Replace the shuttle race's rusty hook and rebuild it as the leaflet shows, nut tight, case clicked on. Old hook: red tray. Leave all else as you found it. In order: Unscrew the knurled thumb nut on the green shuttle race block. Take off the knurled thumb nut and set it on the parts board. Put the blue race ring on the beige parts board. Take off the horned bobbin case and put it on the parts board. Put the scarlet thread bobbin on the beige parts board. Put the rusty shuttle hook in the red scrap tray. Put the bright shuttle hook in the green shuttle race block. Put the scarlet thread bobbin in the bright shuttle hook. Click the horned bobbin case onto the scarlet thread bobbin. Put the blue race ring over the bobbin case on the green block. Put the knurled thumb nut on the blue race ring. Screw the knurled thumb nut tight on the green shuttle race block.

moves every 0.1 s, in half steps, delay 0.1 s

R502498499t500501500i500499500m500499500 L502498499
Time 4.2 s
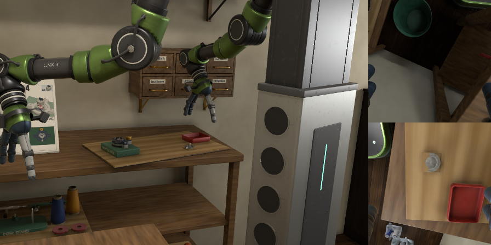C513 R521591674500600500432500573126t500425646i512574647m488574647e554505620 L403592503500600500568500427126t500575645i512426647m488426647e475516505

R493498493503506500500t500509500i500491500m500491500 L502490513502504506500
R478500486506518501500t500512500i500488500m500488500 L501478533504510517500
R459500473508534501500t500511500i500489500m500489500 L506460564510514532500
R441498458508548501500t500510499i500490499m500490499 L513440591517518545500
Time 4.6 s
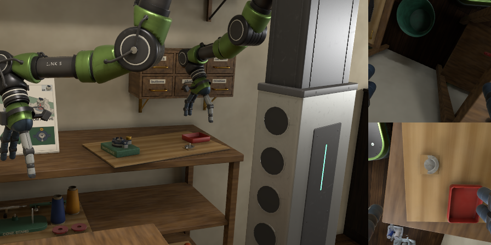C513 R519591673500600502436499577112t500435646i512564647m488564647e554505619 L403590506496600501566504425126t500575645i512426647m488426647e477517505

R433494442508554501500t500511500i500489500m500489500 L523422609524516549500
R429492430506554501500t500511500i500489500m500489500 L530412616532512549500
R430490425503550500500t500512500i500488500m500488500 L538406613537508542500
R434488419500544500500t500511500i500489500m500489500 L544402608541504537500
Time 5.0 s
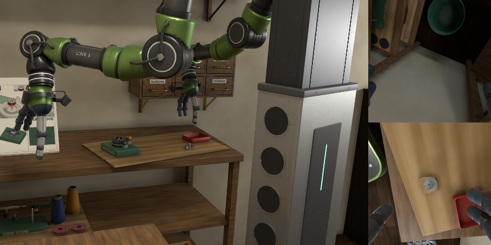C513 R508591664501600506461495592087t500447646i512551647m488551647e553507614 L405578524470594515555530422126t500575645i512426647m488426647e493520504

R438486419498536501500t500511500i500489500m500489500 L551400604545502532500
R443486415498530501500t500511500i500488500m500488500 L557398599548500527500
R446484413500520503500t500512500i500488500m500488500 L563396593549498522500
R450484411501512504500t500512500i500488500m500488500 L568392587550496516500
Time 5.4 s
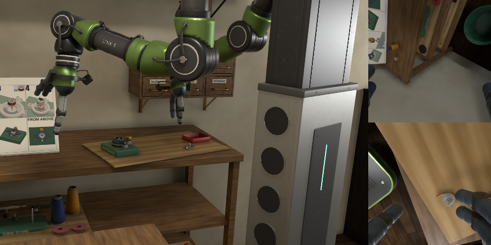C513 R498589651503600506480495598060t500460646i512538647m488538647e553510607 L413561542454581536547557432126t500575645i512426647m488426647e507520499

R455484419502504506500t500512500i500488500m500488500 L566402573547496511500
R465488432502498506500t500513500i500488500m500488500 L557418557539496507500
R475490454502496506500t500513500i500487500m500487500 L541444537528498502500
Rt500506499i500496499m500496499 L522468521
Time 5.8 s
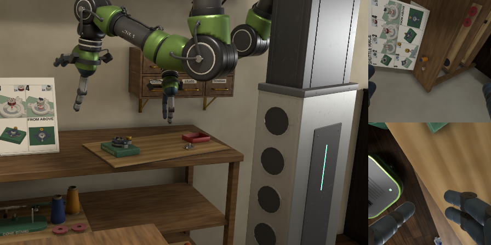C513 R490587638500600507483493598032t500475646i512524647m488524647e554513600 L423546554448567553544574449126t500575645i512426647m488426647e516519494

Rt500515494i500488496m500488496
Rt500505499i500496499m500496499
Rt500512496i500490497m500490497
Rt500495503i500502502m500502502
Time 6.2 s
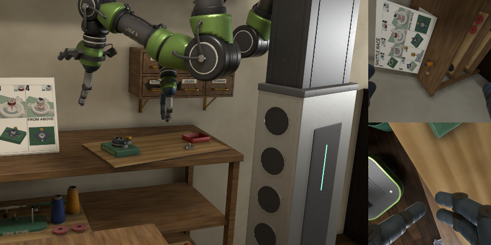C513 R489586636499600507482493598011t500487643i512515645m488515645e554513598 L424543556448564556544576453126t500575645i512426647m488426647e518519492

hold
hold
R503498498 L503498498
R503498498 L503498498
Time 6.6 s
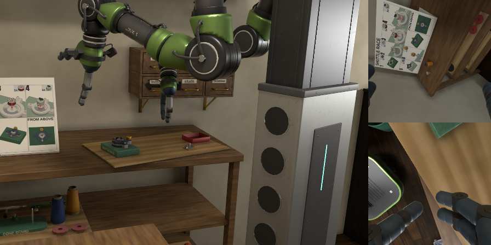C513 R489586636499600507482493598017t500482645i512516647m488516647e554513598 L425543556448564556544577453126t500575645i512426647m488426647e518519492

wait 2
B501500501
B508498506
B520495516
B534492527
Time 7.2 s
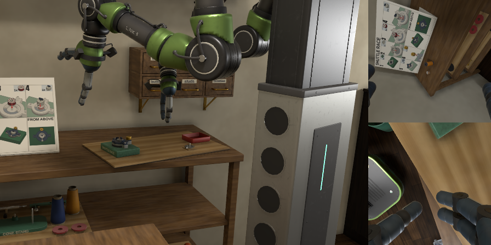C513 R489586636499600507481492598017t500482646i512517647m488517647e554513599 L424543555448564556544577453126t500575645i512426647m488426647e518519493

B543490534
B548489537
B547489537
B542490533
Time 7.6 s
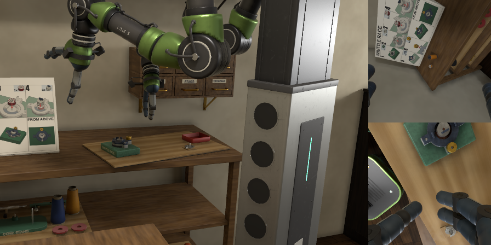C513 R470586645498600507473493596017t500482646i512517647m488517647e538513613 L413543558443564551548577457126t500575645i512426647m488426647e512519504

B531493525
B518496515
hold
hold
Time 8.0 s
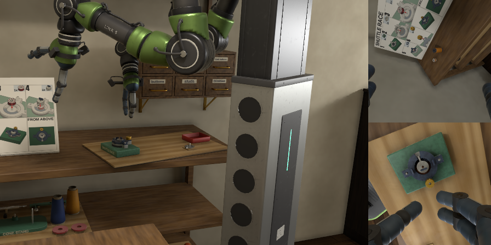C513 R453587651498600507466493594017t500482646i512517647m488517647e525514623 L403543560439565546552576461126t500575645i512426647m488426647e508518513

hold
hold
hold
hold
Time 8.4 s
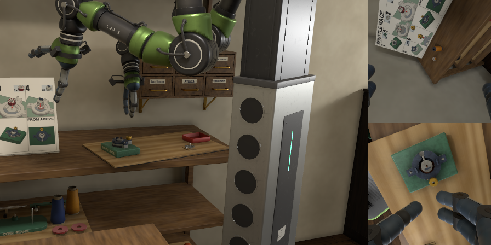C513 R455586649497600507465492594017t500482646i512517647m488517647e525513623 L405543558439564546551577461126t500575645i512426647m488426647e507519513

hold
hold
hold
hold
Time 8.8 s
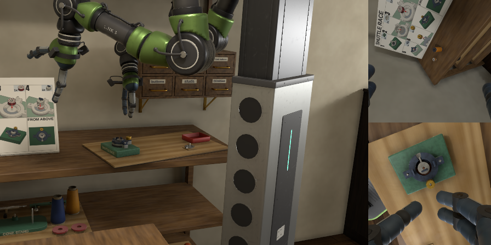C513 R453586650498600507466493594017t500482646i512517647m488517647e524513623 L403543560439565546552576461126t500575645i512426647m488426647e507519513

hold
hold
hold
R502504499 L502502499
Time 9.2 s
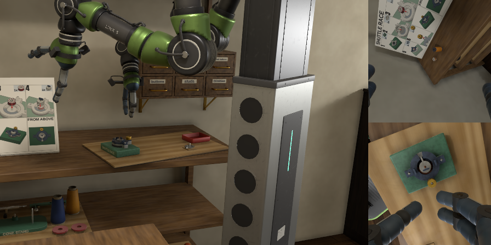C513 R454586650498600507465493594017t500482646i512517647m488517647e525513623 L404543559439564546551577461126t500575645i512426647m488426647e507519513

R502514499e500516500 L504514498e500516500
R504528498e500532500 L504530498e500532500
R504538498e498544501 L504540498e498544501
R502536499e498540501 L502536499e496540502
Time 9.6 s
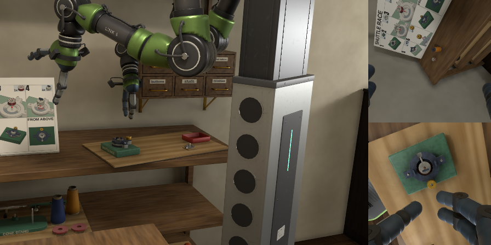C513 R454588650498600507465493594017t500482646i512517647m488517647e525515623 L404545559439564546551576461126t500575645i512426647m488426647e507520513

hold
hold
hold
hold
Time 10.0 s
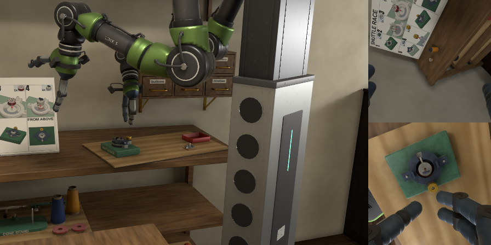C513 R454593650498600507465493594017t500482646i512517647m488517647e525520623 L404550559439564546551576461126t500575645i512426647m488426647e507526513

E497499
E480496
E449490
E415483
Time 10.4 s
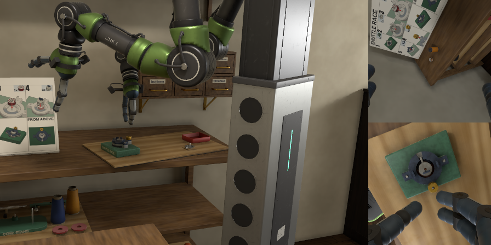C513 R454593650498600507465493594017t500482646i512517647m488517647e525520623 L404550559439564546551576461126t500575645i512426647m488426647e507525513

E389478
E380476
E389478
E415483
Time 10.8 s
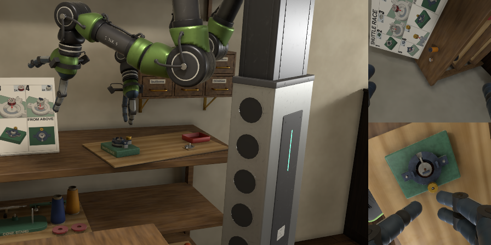C513 R454593650498600507465493594017t500482646i512517647m488517647e525520623 L404550559439564546551576461126t500575645i512426647m488426647e507525513

hold
hold
hold
hold
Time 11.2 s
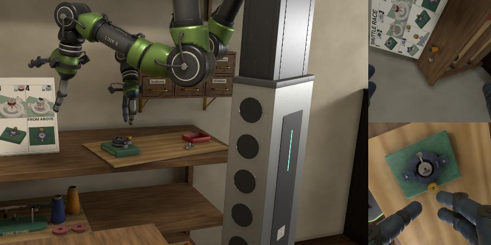C513 R454593650498600507465493594017t500482646i512517647m488517647e525520623 L404550559439564546551576461126t500575645i512426647m488426647e507525513

hold
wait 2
R499514502492500499500
R496528505486500496500
R496526505486500496500
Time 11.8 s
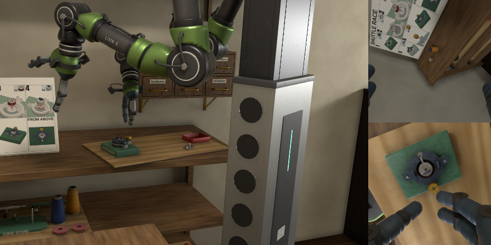C513 R454594650498600505465495594017t500482646i512517647m488517647e524520624 L404550559439564546551577461126t500575645i512426647m488426647e507525513

R498516504
hold
hold
hold
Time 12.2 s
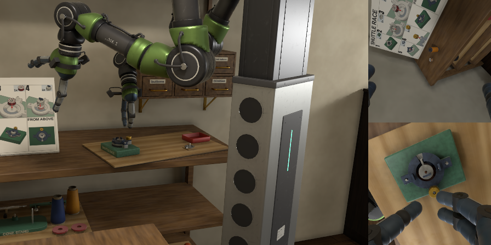C513 R453597650500600500465500594017t500482646i512517647m488517647e520518627 L404550559439564546551576461126t500575645i512426647m488426647e507525513

R503502499500530500500
R502506501500560500500
R503512503500594500500
R502514505500614500500
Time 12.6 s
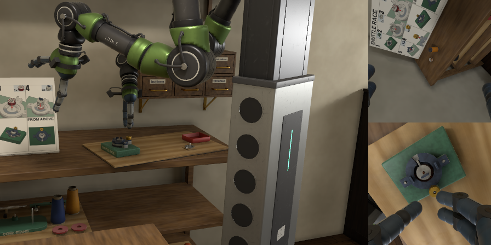C513 R453598650500600500484500599017t500482646i512517647m488517647e522518626 L404550559439564546551576461126t500575645i512426647m488426647e507525513

R502516505499624502500
R502516505499630502500
R502514505499630502500
R502514505501628503500
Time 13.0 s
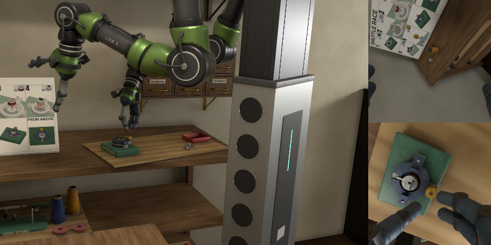C513 R453601652501600500550499586017t500482646i512517647m488517647e531522623 L404550559439564546551576461126t500575645i512426647m488426647e507525513

R501512503501614503500
R501510503501594503500
R500504500501562503500
hold
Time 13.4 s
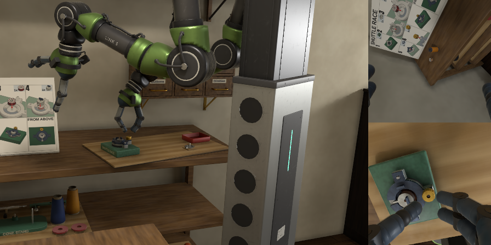C513 R453603652501600499591500541017t500482646i512517647m488517647e540525617 L404550559439564546551576461126t500575645i512426647m488426647e507525513

hold
hold
hold
hold
R502508501
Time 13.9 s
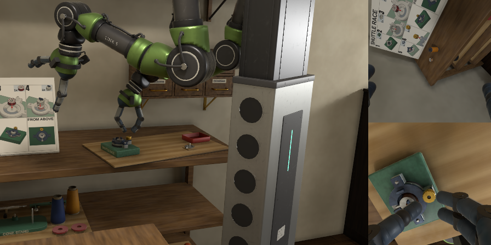C513 R453603652500600500595500533017t500482646i512517647m488517647e542526616 L404550559439564546551576461126t500575645i512426647m488426647e507525513

R502518501
R500524500
R500524500
R500518500
